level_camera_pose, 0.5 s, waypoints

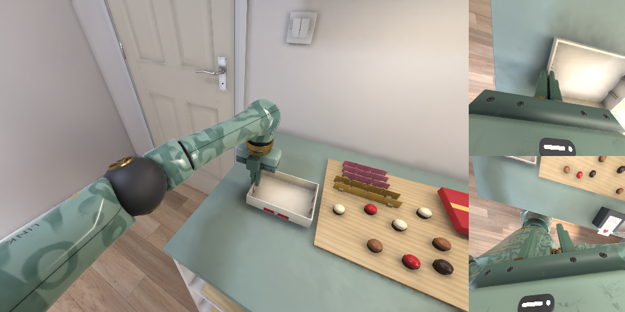R 201 82 82, 0 100 1, 100 0 -1, 38. L 64 403 382, 0 100 0, 89 -1 -45, 2. Base. Head 1 39. Camera 1241, 0 63 78, 100 0 0
R550520270500600501600500499038 L516601346500600500589499455002 B500500500 E500500

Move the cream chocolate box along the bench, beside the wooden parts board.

L516603346501600500590499455000
